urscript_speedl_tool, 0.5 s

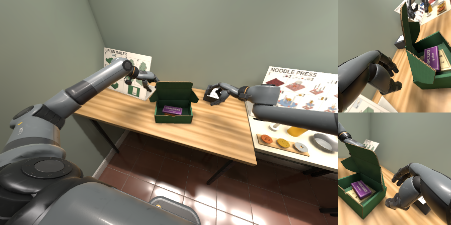R 217 379 456, -55 82 16, -21 -32 92, 48, tips 17 14 124, 26 79 125, 6 79 124, -13 40 67. L -98 406 580, 19 97 14, -89 23 -39, 25, tips 17 -26 124, 25 -67 124, 6 -67 125, -13 -41 67. Head 18 47. Camera 1353, 0 73 68, 100 0 0

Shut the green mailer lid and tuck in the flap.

speedl(in_tool([-0.032, 0.106, 0.047, -0.05, 0.14, -0.03]), a=5) # right
rq_move(126) # right
set_thumb([0.000, 0.000, 0.000]) # right
set_index([0.000, 0.000, 0.000]) # right
set_middle([0.000, 0.000, 0.000]) # right
set_ring([0.000, 0.000, 0.000]) # right
speedl(in_tool([0.004, 0.062, -0.043, 0.28, 0.27, -0.61]), a=5) # left
rq_move(146) # left
set_thumb([0.000, 0.020, 0.000]) # left
set_index([0.002, -0.021, 0.000]) # left
set_middle([0.000, -0.020, 0.000]) # left
set_ring([0.000, 0.000, 0.000]) # left
set_head([0.00, 0.00])
